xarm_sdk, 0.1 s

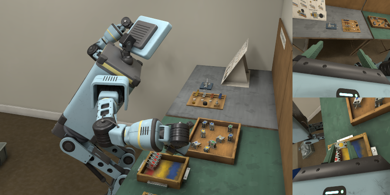R 375 -553 84, -10 69 -71, 88 -27 -38, 35. L 253 513 302, 72 -41 -56, -50 -86 -1, 110. Base. Camera 307 -1694 791, -3 92 -38, 100 3 -1
right.set_servo_cartesian([375.1, -552.9, 84.2, -151.7, -35.9, 55.6])
right.set_gripper_position(270)
left.set_servo_cartesian([253.4, 513.1, 301.5, -178.5, -55.7, -31.5])
left.set_gripper_position(850)
base.move(0.0, 0.0, 0.0)

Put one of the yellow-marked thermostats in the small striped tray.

right.set_servo_cartesian([372.3, -552.0, 78.1, -151.1, -35.8, 55.3])
right.set_gripper_position(194)
left.set_servo_cartesian([253.3, 513.0, 301.7, -178.5, -55.7, -31.5])
base.move(-0.1, 0.0, 0.0)
